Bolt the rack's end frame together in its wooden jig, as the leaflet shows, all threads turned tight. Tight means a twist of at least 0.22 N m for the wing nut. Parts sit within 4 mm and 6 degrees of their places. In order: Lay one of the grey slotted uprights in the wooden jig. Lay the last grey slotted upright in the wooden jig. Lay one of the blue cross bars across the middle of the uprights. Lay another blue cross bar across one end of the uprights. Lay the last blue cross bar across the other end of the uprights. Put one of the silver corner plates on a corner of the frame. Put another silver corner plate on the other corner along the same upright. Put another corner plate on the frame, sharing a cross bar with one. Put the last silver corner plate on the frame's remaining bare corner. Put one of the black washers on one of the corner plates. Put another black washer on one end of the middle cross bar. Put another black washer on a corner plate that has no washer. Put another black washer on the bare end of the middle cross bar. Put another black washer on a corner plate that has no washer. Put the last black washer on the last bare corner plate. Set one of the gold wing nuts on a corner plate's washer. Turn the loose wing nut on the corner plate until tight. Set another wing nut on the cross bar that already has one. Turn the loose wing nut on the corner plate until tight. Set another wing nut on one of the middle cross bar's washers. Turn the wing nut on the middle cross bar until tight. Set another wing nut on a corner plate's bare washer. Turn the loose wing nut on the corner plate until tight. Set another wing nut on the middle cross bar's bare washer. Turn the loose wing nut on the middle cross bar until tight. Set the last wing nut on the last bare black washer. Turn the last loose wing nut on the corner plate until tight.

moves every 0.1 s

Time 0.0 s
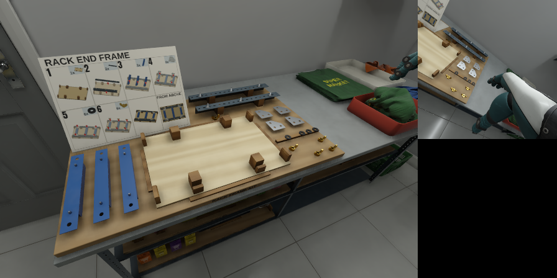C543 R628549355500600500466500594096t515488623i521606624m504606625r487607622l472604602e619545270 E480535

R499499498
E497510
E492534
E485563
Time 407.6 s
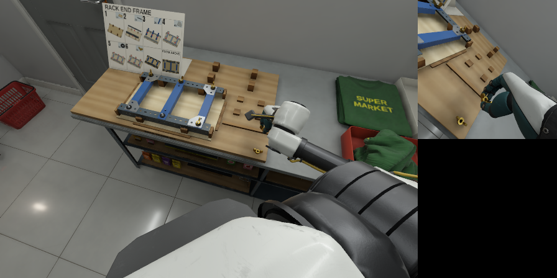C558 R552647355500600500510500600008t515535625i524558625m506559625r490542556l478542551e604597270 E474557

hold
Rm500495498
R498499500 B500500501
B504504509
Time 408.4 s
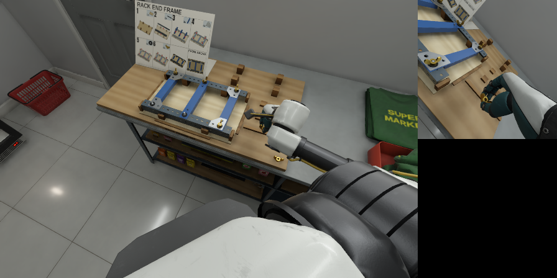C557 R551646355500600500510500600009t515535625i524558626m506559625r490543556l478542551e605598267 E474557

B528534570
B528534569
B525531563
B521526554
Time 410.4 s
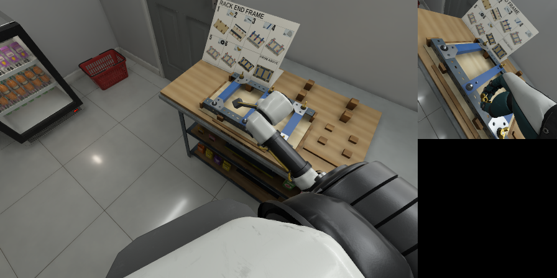C558 R545646363500600500525500597008t515535625i524558625m507558625r490543556l478542551e579620271 E474557

R472502528500515499500t502515495i498491497m499493497
R478508522500512499500m499494497
R486513514500508499500
R494510506t502512496i498492497m500495498
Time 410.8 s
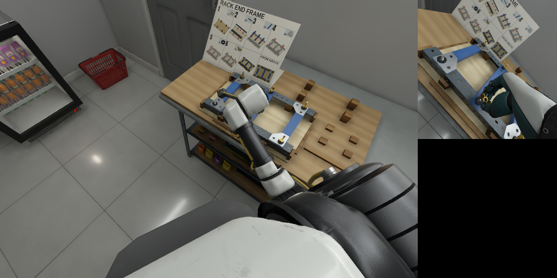C558 R538650371500600499539501592008t515535625i524558626m506558625r490543556l478542551e555628277 E474557

Rt502510497i499493498m500496499
hold
R499499499m500496498
hold
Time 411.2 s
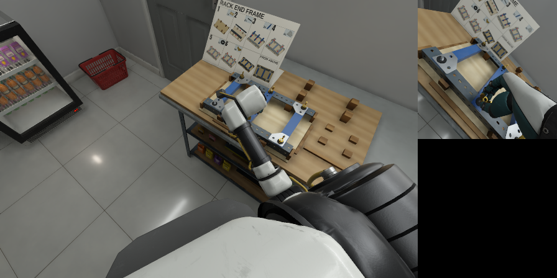C558 R537650372501600500539500592008t515534625i524558626m506558625r490543556l478542551e553629277 E474557

R498500499
R499501499
R499502498500500501500
R500501499
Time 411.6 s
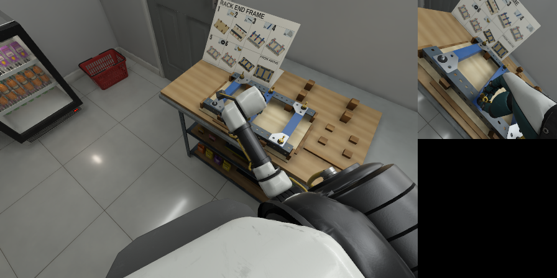C558 R537652371500600500539500592008t515534625i524558626m506558625r490543556l478542551e553629277 E474557

R500500500
R501500500
R500501500
hold
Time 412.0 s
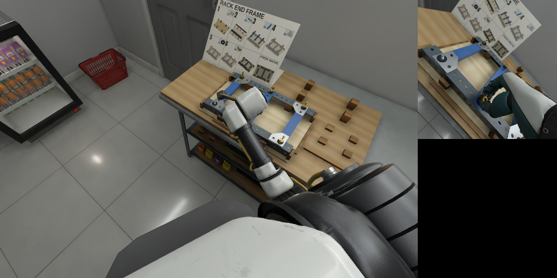C558 R538652372500600500539501592008t516534625i524558626m506558625r490543556l478542551e554629277 E474557

R499502499
R499503499
R499504499
hold
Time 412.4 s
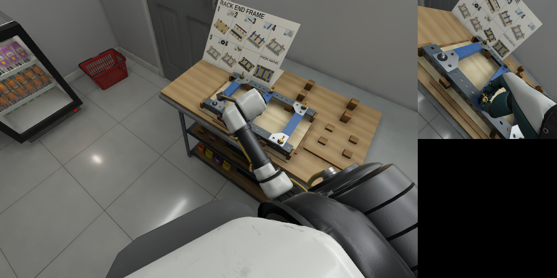C558 R537653372500600500539500592008t516534625i524557626m506558625r490543556l478542551e553629276 E474557

Rt501512497i498492497
Rt501514496
Rt501515495i498491496m500495498
Rt501512496i498493497m500496498
Rt500504499i499498499m500499499
Rt500499500i500501500m500501500
Rt500497500i500503500m500503500
Rt500495500i500505500m500505500
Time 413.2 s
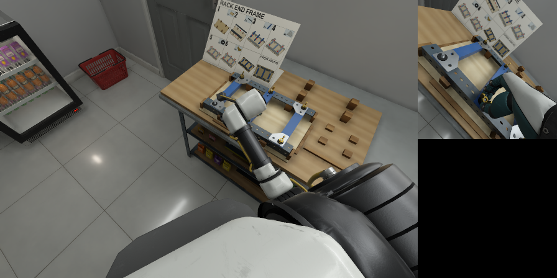C558 R538654371500600500539501592013t515532625i524560625m507560624r490543556l478542551e553629276 E474557

Rt500484499i500518499m500518500r500499502l500499504
Ri500519500m500516501r500498506l500499503
Rt500490500i500512500m500510501r500500505l501498506
Rt500497500i500502500m500504501r500500503l500500503
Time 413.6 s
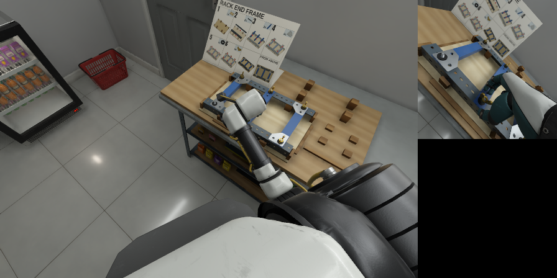C558 R537654371500600500539500592043t515518624i524578625m507574625r490541561l478540555e553629276 E474557

Rm500503501r500500502l500500503
Rm500504501r500500502
Rr500500502
Rr500500502l501500501
Rm500504501
Rm500505501
Rr500499501l500499501
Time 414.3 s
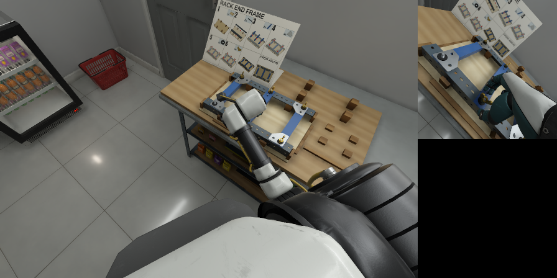C558 R537654372500600500539500592043t515517624i524576625m506575625r490541565l479540559e553629276 E474557

R498498504
R495495511
R494494515500499500500m500505501l501500500
R496495515500498500500m500499500
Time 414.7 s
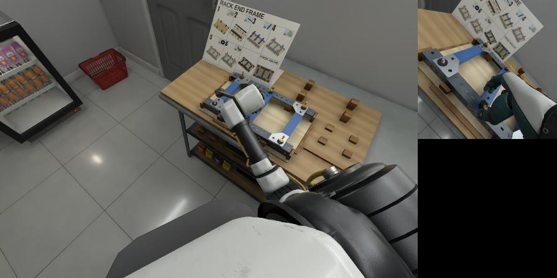C558 R536652376500600500539501592046t515517624i524576625m506580626r490540566l479539559e551628279 E474557

R498496514500497499500
R499497513501497500500m500497499
R500498513501496500500
R504498511500495500500m500499500
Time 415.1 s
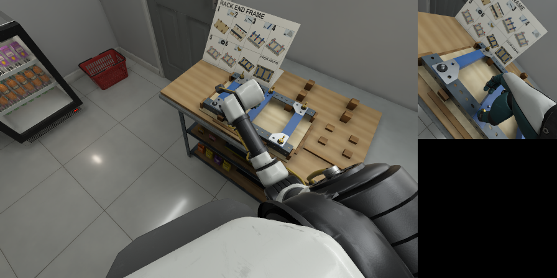C558 R536652381500600500534500594048t515514624i524576625m506577625r490540566l479539559e551627284 E474557

R507498510500494500500
R510499508500494500500t500505500
R512499503501493500500t499507500
R512499499501492500500t498508500
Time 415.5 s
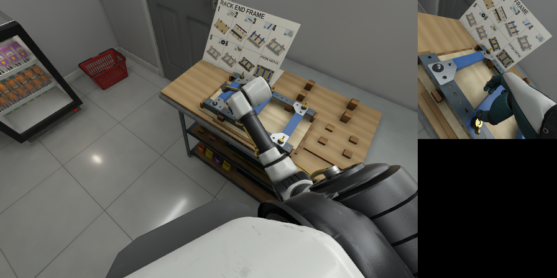C558 R540652383500600500526500597045t518516625i524576625m506576625r490540566l479539559e557625286 E474557

R511499494500491499500
R509499490500491499500t496504499
R506499486500491500500
R501499484500491500500t495499499
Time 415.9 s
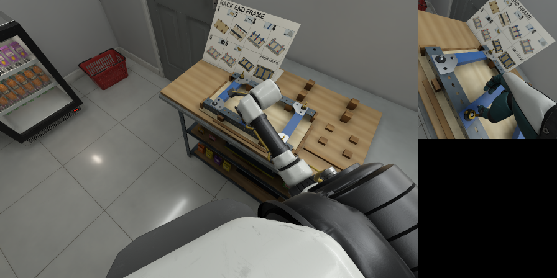C558 R543652380500600500514500599037t516524624i524576625m506576625r490540566l479539559e566623283 E474557

R496499484500491500500t496496500
R492499485500491500500t497493501
R488499487500491500500t499492501
R485499491500491500500t501492501
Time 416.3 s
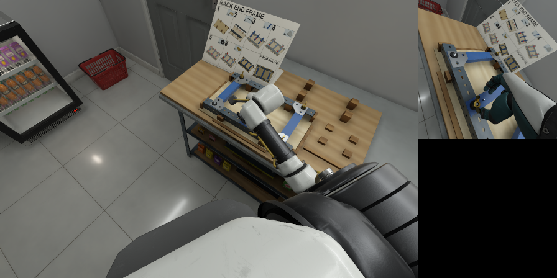C558 R541652376500600500504500600040t511521624i524576625m506576625r490540566l479539559e569623279 E474557

R482499495500491500500t502493501
R482499500500491500500t503494501
R483499504500492501500t504495500
R485498508500492500500t505498500
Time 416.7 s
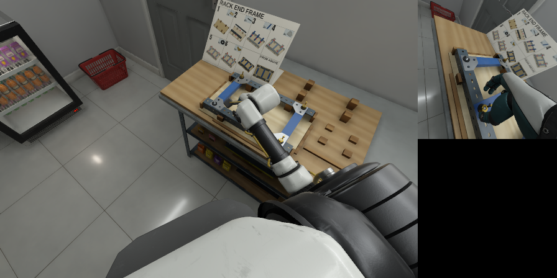C558 R534652376500600500490500600048t511513624i524576625m506576625r490540566l479539559e565624279 E474557

R488498510500492500500t506500500
R492498512500491500500t506503500
R497499513500491500500t505505500
R501499514500491500500t504506500
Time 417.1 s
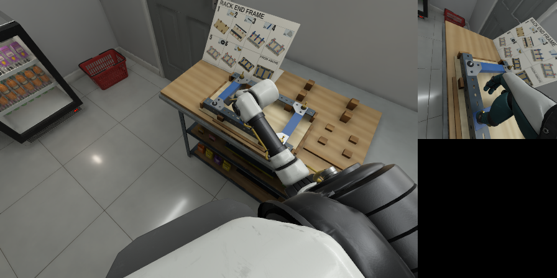C558 R531652380500600500478500598051t517511625i524576625m506576625r490540566l479539559e564624283 E474557

R505499512500492500500t502508500
R508498509500492500500t500509500
R511499504501491500500t498510499
R512498500501491500500t496508499
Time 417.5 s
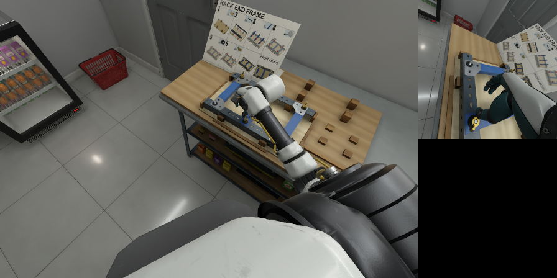C558 R534652383500600500468500595044t520517625i524576625m506576625r490540566l479539559e569620287 E474557

R513499495500491500500t495505499
R511499491500491500500t494501500
R508500487500491500500t494498500
R504500484500491500500t494496501
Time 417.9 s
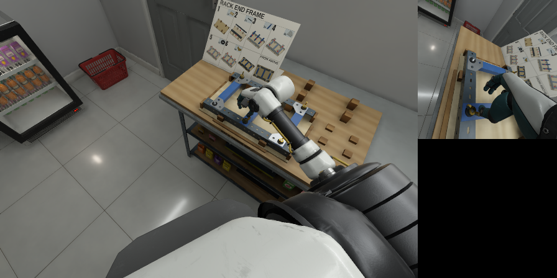C558 R538652380500600500456499590036t516525623i524576625m506576625r490540566l479539559e578616285 E474557

R500500483500491500500t496494501
R495500482500491500500t497492501
R491499484499491500500t499492501
R487499487499491500500t501492500
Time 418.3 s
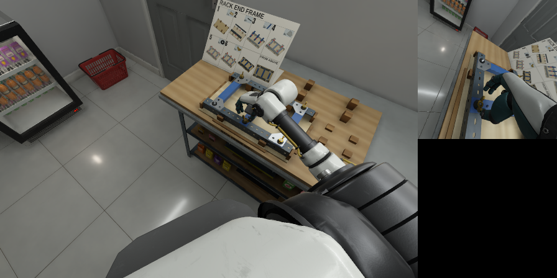C558 R536652374500600500445500584042t510519624i524576625m506576625r490540566l479539559e583614282 E474557

R485499491500492500500t503494500
R482499495500492500500t505495500
R483499500500492500500t506498500
R484498505500491500500t506500501
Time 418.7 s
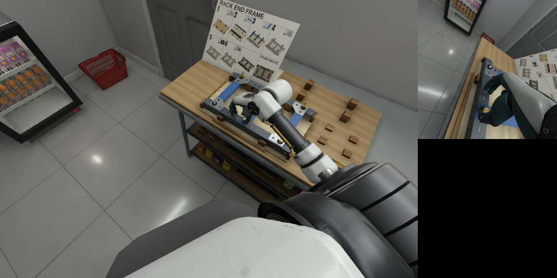C558 R530653373500600500436500577050t512512624i524576625m506576625r490540566l479539559e579616283 E474557

R488499508500491500500t506503500
R490499510500491500500t505505500
R495499512500492500500t504508500
R499498512500492500500t502509500
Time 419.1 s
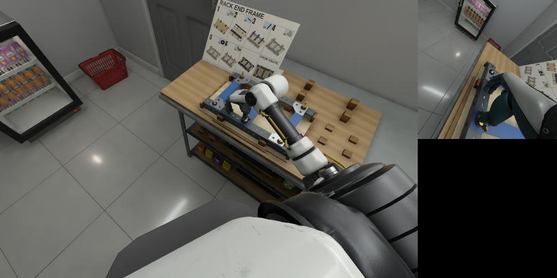C558 R527653377500600500427500569050t519512625i524576625m506576625r490540566l479539559e574617288 E474557

R503498511500492500500t500510500
R507498510501491500500t498509499
R511498507501491500500t496507499
R513499503500491500500t494504499
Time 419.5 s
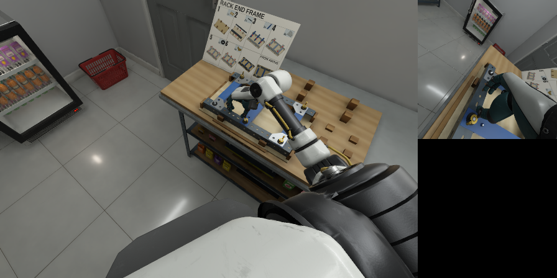C558 R530653380500600500420500559039t520522624i524576625m506576625r490540566l479539559e575614292 E474557

R514499498500491499500t493501500
R514499493500491499500t493498500
R511499488500491500500t494496501
R508499485500491500500t496493501
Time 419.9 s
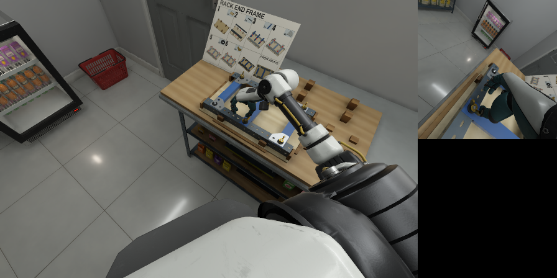C558 R534652378500600500413500549037t513525624i524576625m506576625r490540566l479539559e581610292 E474557

R504500483500491500500t498492501
R500500482500492500500t500491501
R495499483500492500500t502492501
R491499485500491500500t503493500
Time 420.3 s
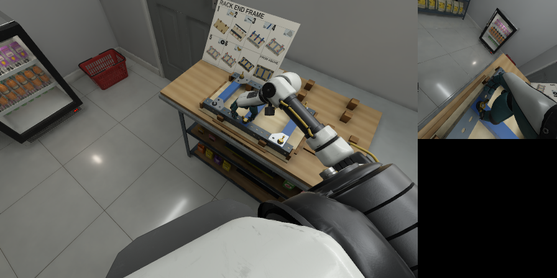C558 R533653372500600500408500539045t510516624i524576625m506576625r490540566l479539559e585608290 E474557

R487499488500491500500t505496500
R485499492500492500500t506498500
R484498497500492500500t507501500
R485498501500492500500t506503500
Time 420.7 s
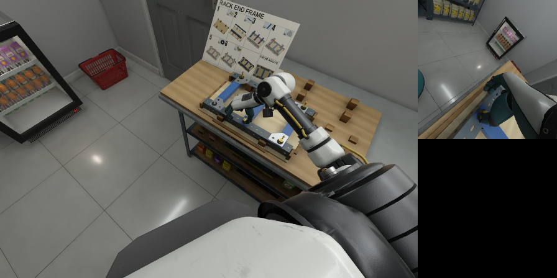C558 R528653369500600500404500527051t514510624i524576625m506576625r490540566l479539559e581610291 E474557

R487498505500492500500t505506500
R489498509500492500500t503508500
R493498512500493500500t502509500
R497498513500494500500t500510500
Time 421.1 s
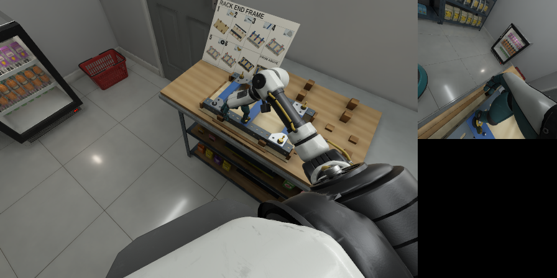C558 R525653373500600500402500517047t520514625i524576625m506576625r490540566l479539559e574613295 E474557

R502498512500495500500t497509500
R507498512501495500500t495507499
R511499509501496500500t494504499
R514499506500497499500t493501499
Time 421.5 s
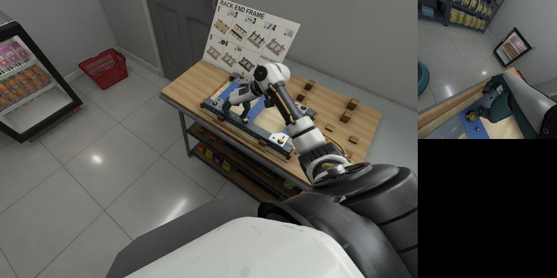C558 R528653376499600500401499511037t519524624i524576625m506576625r490540566l479539559e572611300 E474557

R515499501500498499500t494498500
R513499496t494495501
R510499494t496493501
R507499496t497491501
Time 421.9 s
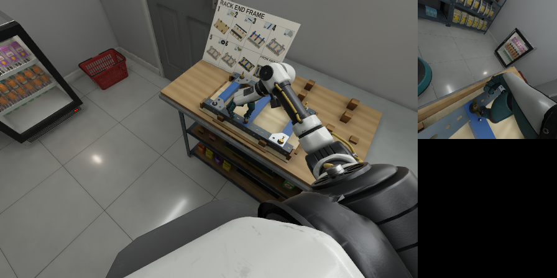C558 R532653375500600500400500510037t512524624i524576625m506576625r490540566l479539559e575609299 E474557

Rt499490501
Rt501490501
R501499499
R501499498t503494500
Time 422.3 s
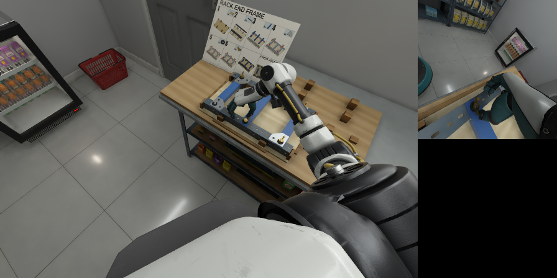C558 R532653375500600500400500510045t511517624i524576625m506576625r490540566l479539559e576609299 E474557

R502499496t504495500
R503499495t504496500
R503499494t504497500
R501498493t504499500
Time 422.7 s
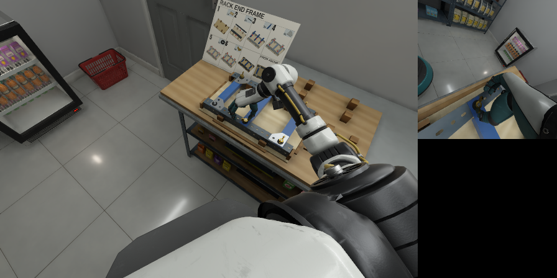C558 R533653374500600500401500510047t513514624i524576625m506576625r490540566l479539559e578609298 E474557

R500498492
R500498492t503500500
R499498492t504501500
R498498492
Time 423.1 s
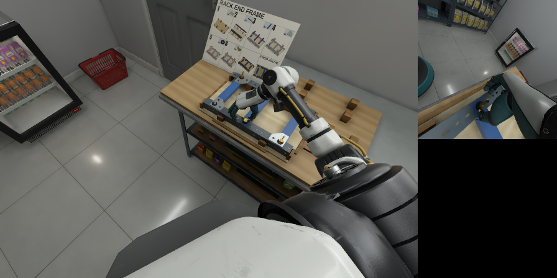C558 R533653371500600500400500510046t514515624i524576625m506576625r490540566l479539559e580608296 E474557

R497498492t504501501
R496498493t504502501
R494498493
R493499494t505503500
